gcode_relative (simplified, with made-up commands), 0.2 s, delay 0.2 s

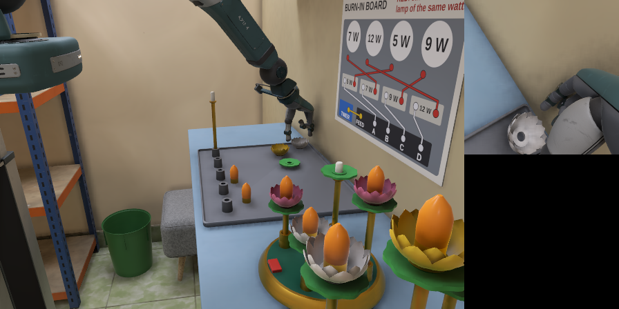R 721 271 848, -1 0 -100, 93 36 0, 47, tips 15 5 124, 15 89 126, 6 44 74. Base. Camera 371 -736 1193, 13 92 -36, 99 -15 -3

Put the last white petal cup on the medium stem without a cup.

G91 G1 X0.4 Y-0.1 Z-6.5 A0.0 B0.0 C0.0 S38.1
M100 (thumb) 0.0 1.6 0.0
M100 (index) 0.3 -1.3 0.0
